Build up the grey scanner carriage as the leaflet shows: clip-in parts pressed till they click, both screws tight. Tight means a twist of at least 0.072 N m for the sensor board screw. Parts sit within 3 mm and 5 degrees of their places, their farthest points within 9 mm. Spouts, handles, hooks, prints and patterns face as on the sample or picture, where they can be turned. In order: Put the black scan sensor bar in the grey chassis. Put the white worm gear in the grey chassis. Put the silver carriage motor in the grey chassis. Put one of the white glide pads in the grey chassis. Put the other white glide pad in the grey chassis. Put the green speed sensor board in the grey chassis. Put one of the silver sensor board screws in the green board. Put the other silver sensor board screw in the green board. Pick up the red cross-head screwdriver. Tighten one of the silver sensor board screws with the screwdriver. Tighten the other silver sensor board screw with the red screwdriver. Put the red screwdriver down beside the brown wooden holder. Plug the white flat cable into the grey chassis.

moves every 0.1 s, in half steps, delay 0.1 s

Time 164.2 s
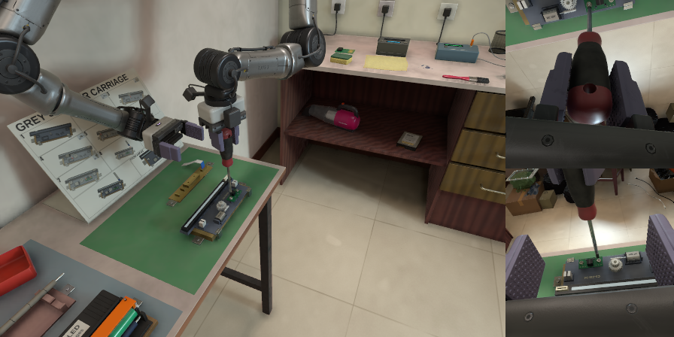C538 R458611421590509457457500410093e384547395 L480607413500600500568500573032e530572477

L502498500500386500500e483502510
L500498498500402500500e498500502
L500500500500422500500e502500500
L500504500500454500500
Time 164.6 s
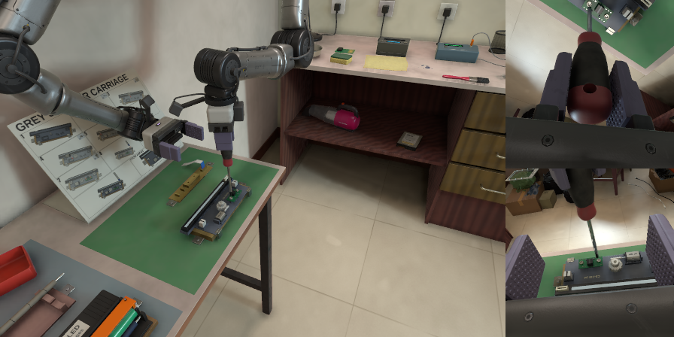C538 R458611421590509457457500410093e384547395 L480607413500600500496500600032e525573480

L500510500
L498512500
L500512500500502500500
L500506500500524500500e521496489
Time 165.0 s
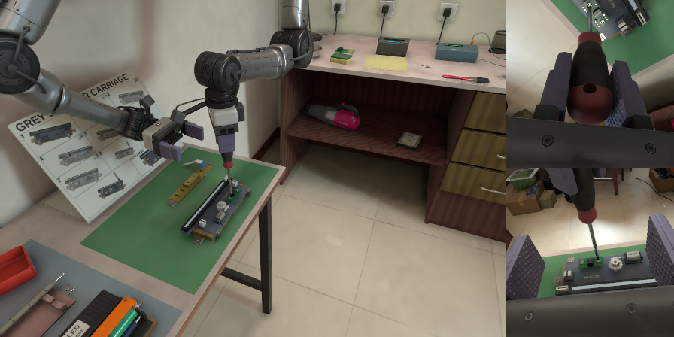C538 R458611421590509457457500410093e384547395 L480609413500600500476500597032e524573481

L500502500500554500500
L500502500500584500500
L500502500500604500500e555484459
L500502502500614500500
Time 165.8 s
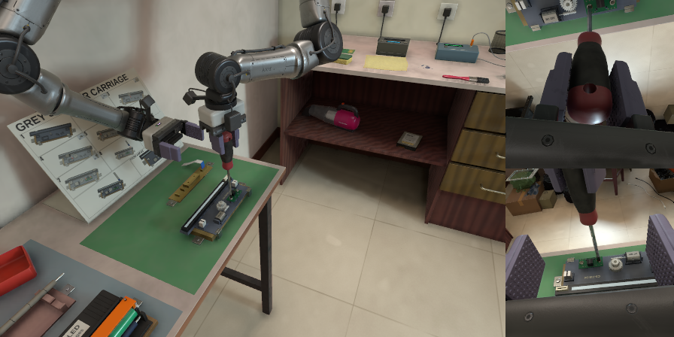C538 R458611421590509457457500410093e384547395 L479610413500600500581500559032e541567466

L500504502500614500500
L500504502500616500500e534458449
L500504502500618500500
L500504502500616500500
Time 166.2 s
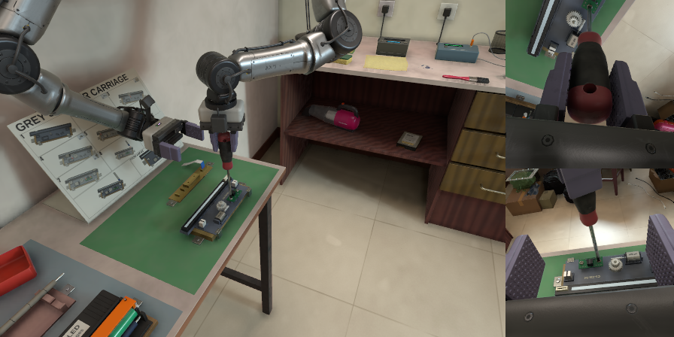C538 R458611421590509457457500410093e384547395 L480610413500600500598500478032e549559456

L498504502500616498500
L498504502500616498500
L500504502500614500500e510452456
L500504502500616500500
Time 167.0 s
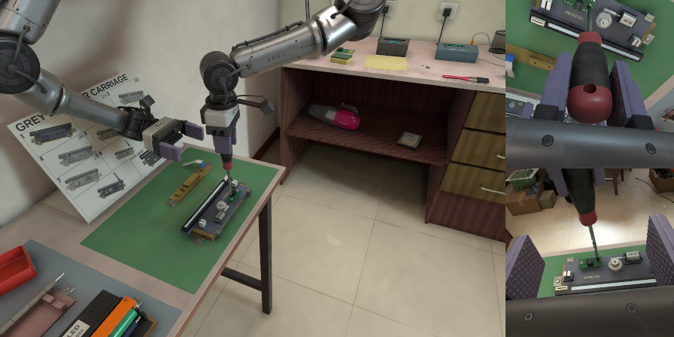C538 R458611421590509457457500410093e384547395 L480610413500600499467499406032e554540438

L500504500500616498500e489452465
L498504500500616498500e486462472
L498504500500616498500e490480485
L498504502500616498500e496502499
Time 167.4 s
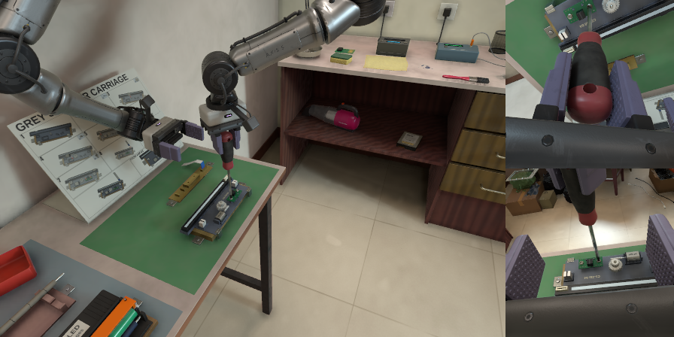C538 R458611421590509457457500410093e384547395 L480610413499600500408499462032e553531431

L498504502500616498500e498500498
L500504502500616500500e498500498
L500504500500618500500
L498504502500616498500
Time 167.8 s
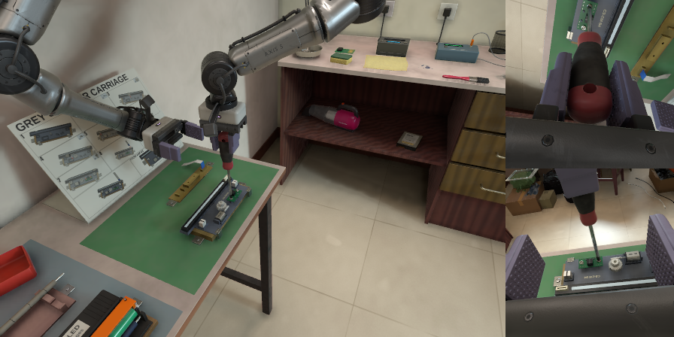C538 R458611421590509457457500410093e384547395 L480610413499600499410500544032e552530430

L498504502500612498500
L498504502500590498500
L498504502500564498500e475466479
L496504503500548498500e438414456
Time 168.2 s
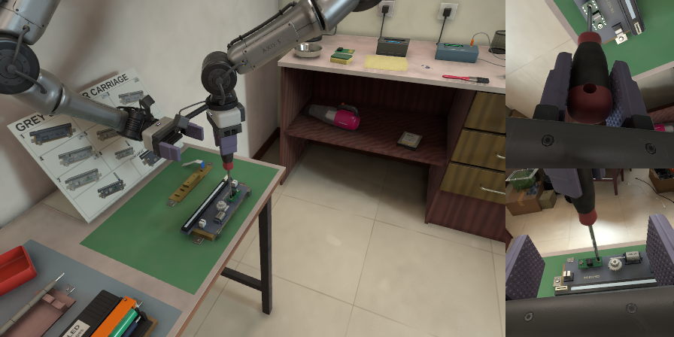C538 R458611421590509457457500410093e384547395 L480610413499600500466500594032e550523426

L498504502500530500500e432408456
L500504502500512500500
hold
hold
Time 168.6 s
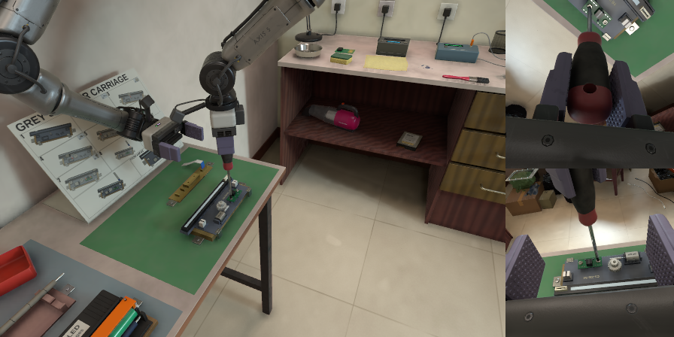C538 R457611421590509457457500410093e384547395 L480610413499600500489500599032e540509420

L498492500
L498484502500496498500e508500501
L498484500500474498500e530528512
L498494500500446500500e550566530
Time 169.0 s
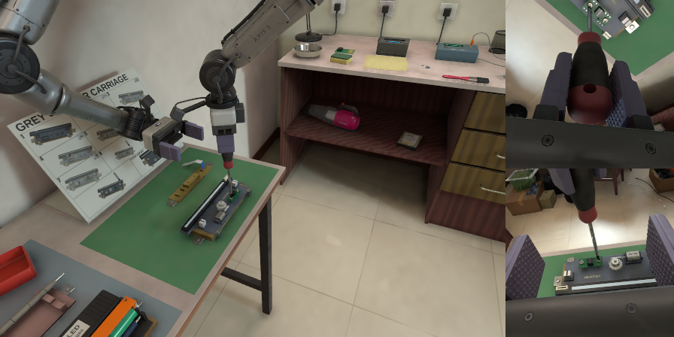C538 R458611421590509457457500410093e384547395 L480608413500600500488500599032e541508420

L500498500500418502500e559596547
L500500500500400502500e547594550
L500500500500392500500e533588552
L500500500500390500500
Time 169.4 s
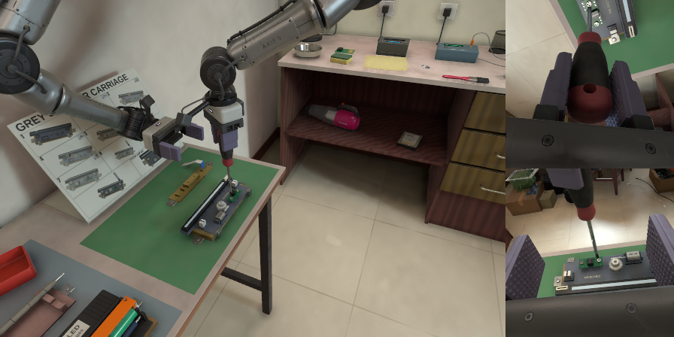C538 R458611422590509457457500410093e384547395 L480607413500600500439500579032e551525428

L500500500500390500500
L500500500500390500500
L500500500500390500500
L500500502500390500500
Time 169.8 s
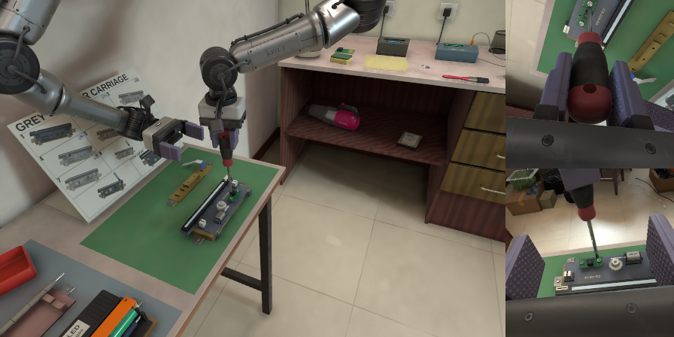C538 R458611421590509457457500410093e384547395 L480607413500600500401500511032e555537436

L500500500500392500500
L500500500498392500500
L500500500500390500500
L500500502500390500500
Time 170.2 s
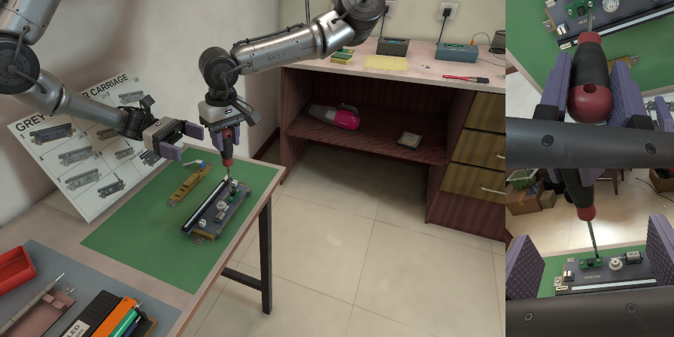C538 R458611421590509457457500410093e384547395 L480607413500600499423500437032e555546443

L498500502500390500500
L498500502500394500500e485534536
L498500500500408500500
L500500500500430500500
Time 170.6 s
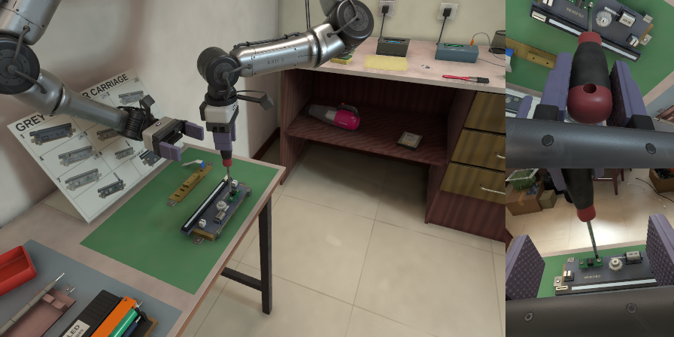C538 R458611422590509457457500410093e384547395 L480608414500600500491500400032e552555452

L500504500500460500500
L500508500
L500512498
L500512498
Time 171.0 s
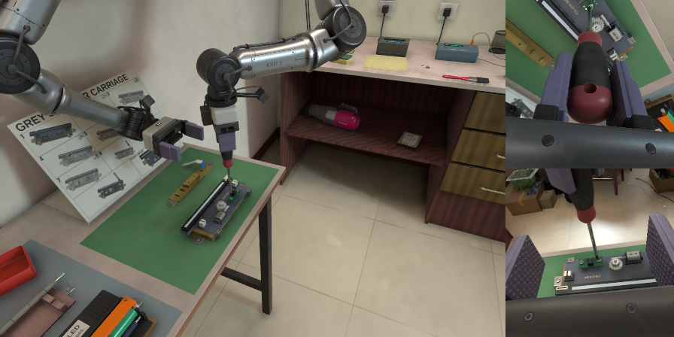C538 R458611422590509457457500410093e384547395 L480609414501600500525500403032e550558455

L500508500
hold
hold
L500504502500524500500
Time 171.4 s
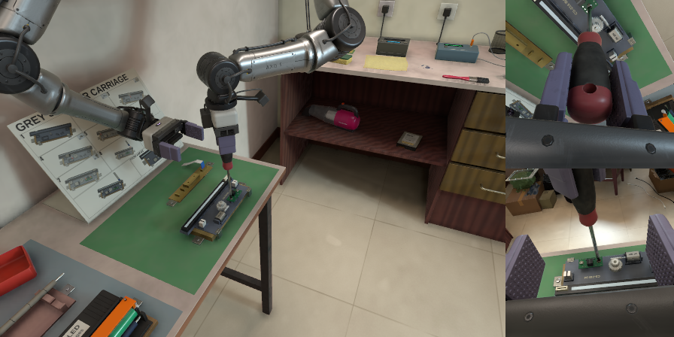C538 R458611421590509457457500410093e384547395 L480610413500600499525499403032e549558456

L500504502500552500500
L500504502500578500500
L500506502500594500500
L500506500500602500500
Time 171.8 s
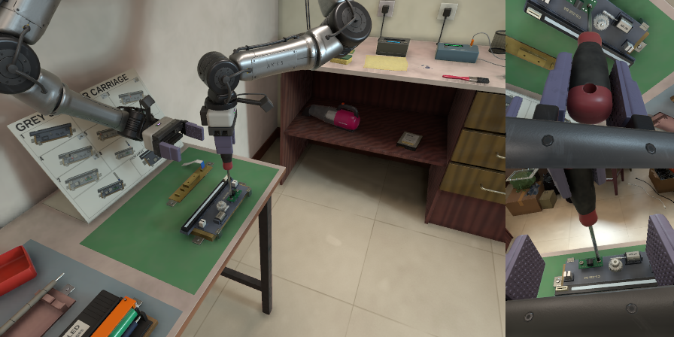C538 R458611421590509457457500410093e384547395 L480610413500600499484499401032e551555452

L500506500500602500500
L500506502500592500500
L500506502500580500500
L500506502500576500500
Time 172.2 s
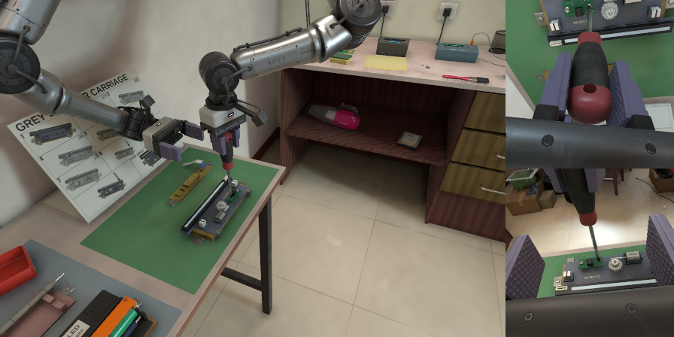C538 R458611421590509457457500410093e384547395 L480610413500600500426499433032e554547444

L500506502500570500500
L500506502500554500500
L500506502500538498500
L500506502500530498500
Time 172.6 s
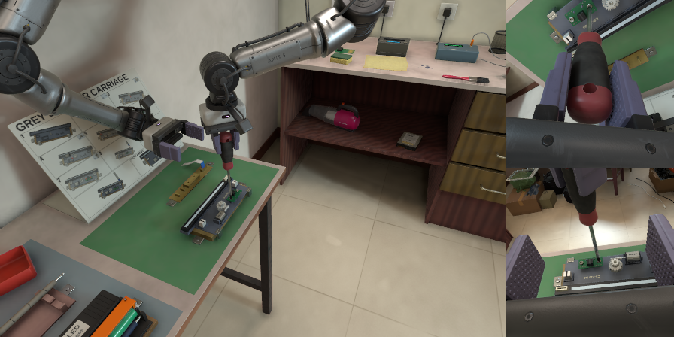C538 R458611421590509457457500410093e384547395 L480610413500600500405499469032e554542440

L500506502500528500500
L500500500500490500500
hold
hold
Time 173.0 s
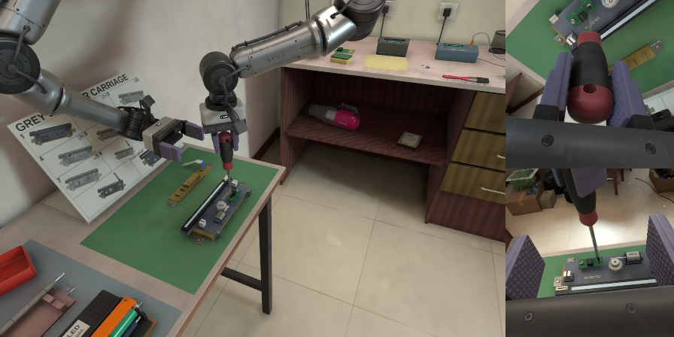C538 R458611421590509457457500410093e384547395 L480610413500600500404500472032e554541439

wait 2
L500498500
L500496502
L500488500
L500480500
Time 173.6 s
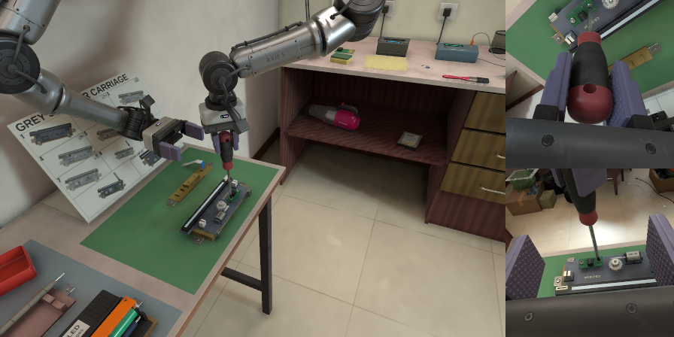C538 R458611421590509457457500410093e384547395 L480610413500600499404500472032e554541439

L500484500
hold
hold
L500500500
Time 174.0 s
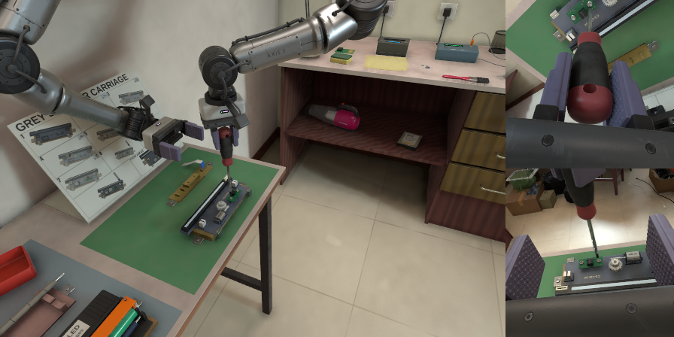C538 R458611421590509457457500410093e384547395 L480607413500600500404500472032e555540438

L500498500500498500500
L503494504500490500500
L503492508500480500500
L508492517500462500500
L511494525500446500500
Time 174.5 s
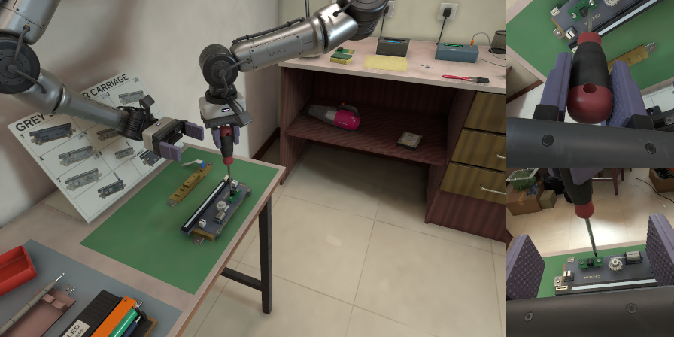C538 R458611421590509457457500410093e384547395 L480606414500600500406500465032e555541439

L514500530500436500500
L514504528500438500500
L511510521500452500500
L506512513500472500500
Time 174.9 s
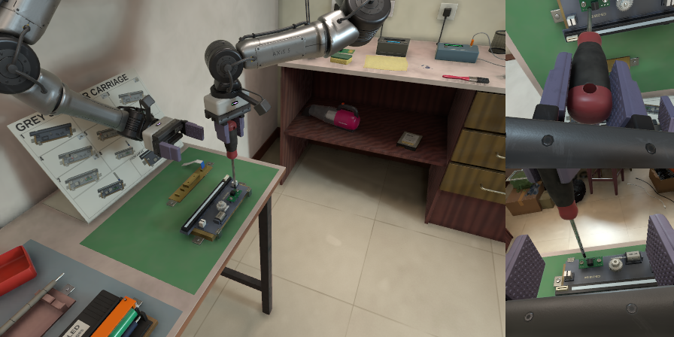C538 R458611422590509457457500410093e384547395 L483606419500600499429500429032e559547446

L501514506500488500500
L500514502
L500514500
L500512500500500500500
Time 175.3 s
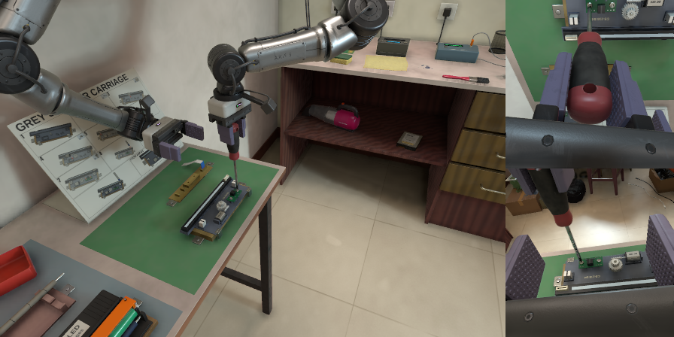C538 R458611421590509457457500410093e384547395 L484609421500600499439500420032e559550449

hold
hold
hold
L500506500502516500500
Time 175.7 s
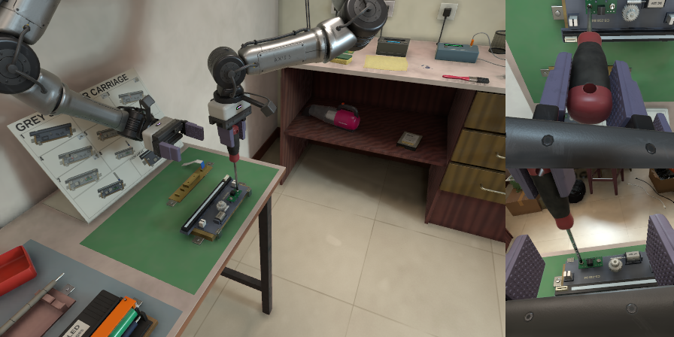C538 R458611421590509457457500410093e384547395 L484610421500600499439500420032e559550449

L500506500502534500500
L502506502500544500500
L502506502500544500500
L500506502500544500500
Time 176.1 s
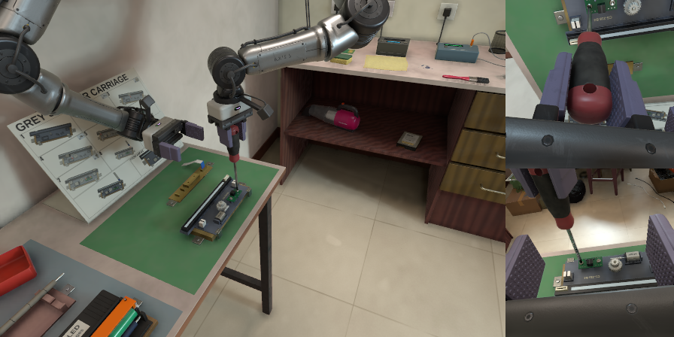C538 R458611421590509457457500410093e384547395 L484610421500600500425500433032e559548447

L500506502500544500500
L500506502500534500500
L500506502500524500500
L500506502500518500500
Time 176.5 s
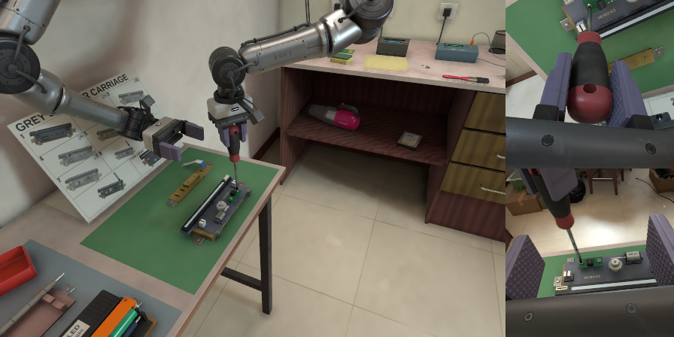C538 R458611421590509457457500410093e384547395 L484610421500600500410500456032e560544444

L500506502500518500500
L500506502500518500500
L500500500500496500500
hold
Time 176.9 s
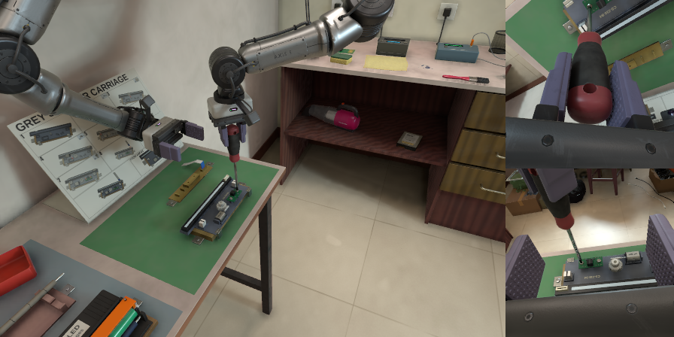C538 R458611421590509457457500410093e384547395 L484610421500600500406500466032e560543442

hold
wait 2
L500498500
L500496500500498500500
L500488500
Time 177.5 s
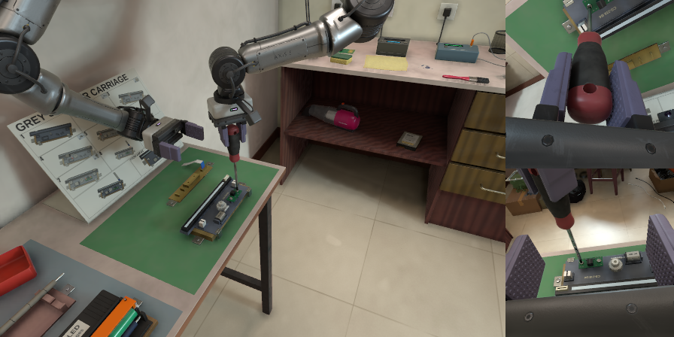C538 R458611421590509457457500410093e384547395 L484610421500600500408500462032e560543443

L500480502500496500500
L500474502502486502500
L501474506505470505500
L500480514507448509500
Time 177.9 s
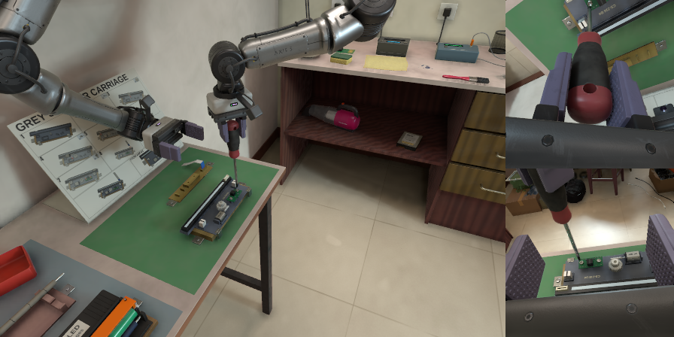C538 R458611421590509457457500410093e384547395 L484606421500600500410500457032e561543443

L497488525511432511500
L494494531513422510500
L494498533515418510500
L496502533519418508500
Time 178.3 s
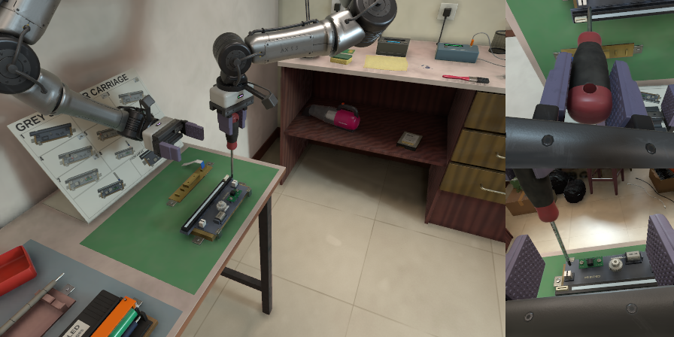C538 R458611421590509457457500410093e384547395 L483603426491599506438499422032e564549451

L496506533523418507500
L494508533525418507500
L494508533525418505500
L494510531529418502500
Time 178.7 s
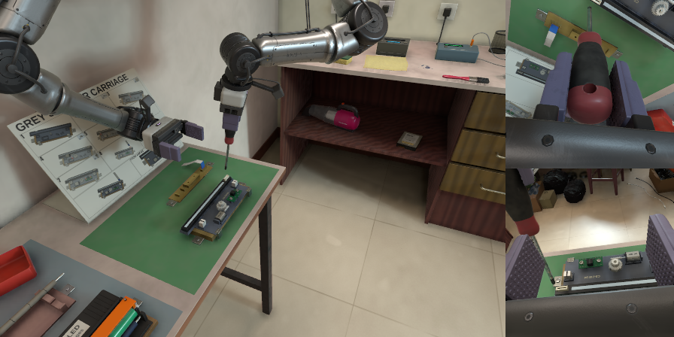C538 R458611421590509457457500410093e384547395 L482604433480597513493512401032e564559464

L494510531531420502500
L494512533532422500500
L494514533534422500500
L494514531538424497500
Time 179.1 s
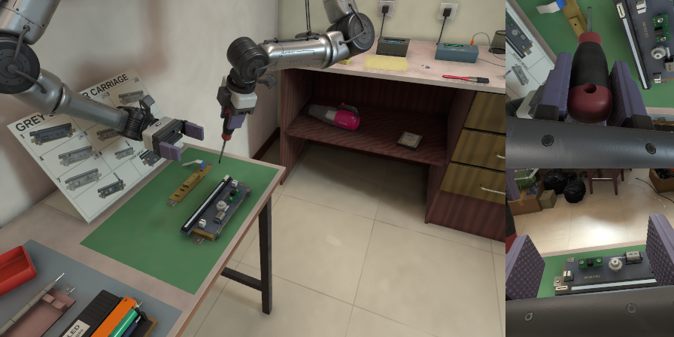C538 R458611421590509457457500410093e384547395 L481606439470594519548532418032e562567478

L494516531540424497500
L494516531540426495500
L494518533542426495500
L494520533546428494500
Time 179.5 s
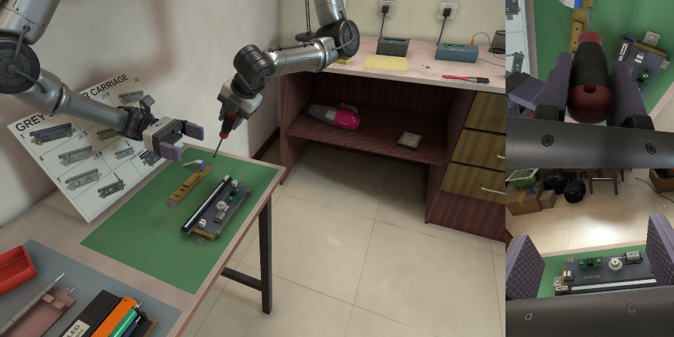C538 R458611421590509457457500410093e384547395 L480610446460588525582546468032e557572491

L494522531547430492500
L494524529549432490500
L494524529551432489500
L494528529553434489500
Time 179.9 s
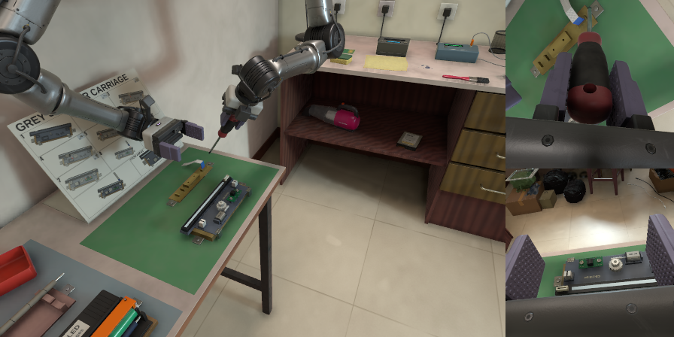C538 R458611421590509457457500410093e384547395 L479614453451581531587541529032e550576504

L495532527553436487500
L499538520553440487500
L500542512547450488500
L501544506529470492500
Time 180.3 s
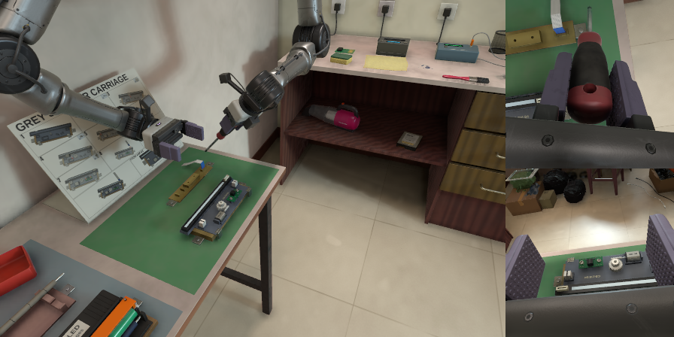C538 R458611422590509457457500410093e384547395 L478621458442573536564513576032e542577513

L504542499509488493500
L517542490492498483500
L528544482482502472500
L540560479474500459500
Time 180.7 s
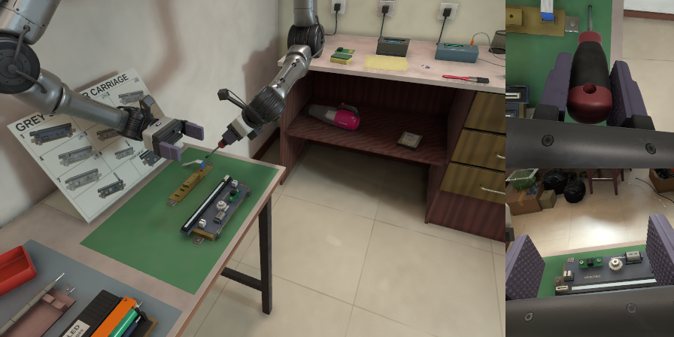C538 R458611422590509457457500410093e384547395 L479630458442572537553500585033e539578514

L538564481472502453500
L534566481472500453500
L528564480472500455500
L524564487472502457500
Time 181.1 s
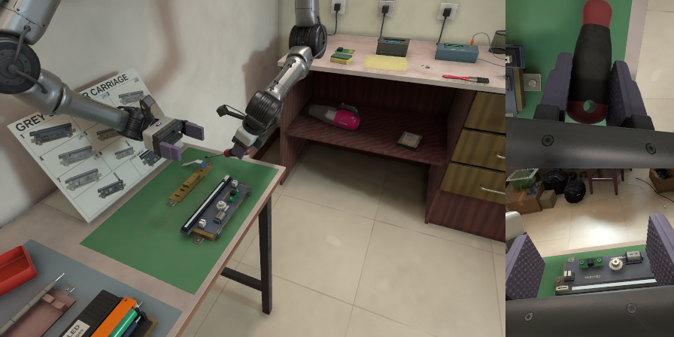C538 R458611421590509457457500410093e384547395 L486642454465591522553500585032e540578512

L519558489475502461500e487502494
L511546494480500468500e485502494
L507534495484500474500
L504520497
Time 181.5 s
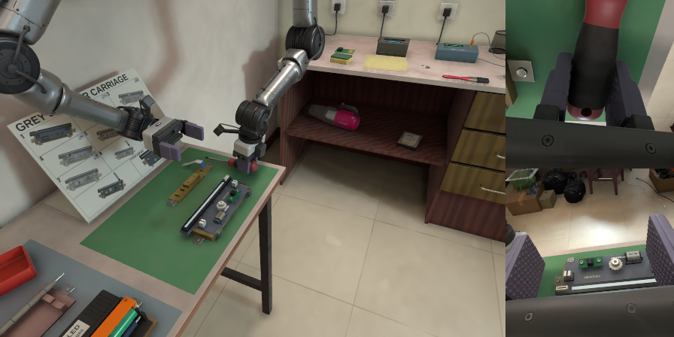C538 R458611421590509457457500410093e384547395 L490654452488599507553500585032e538578511

L504510499
hold
hold
L506508501494498489515
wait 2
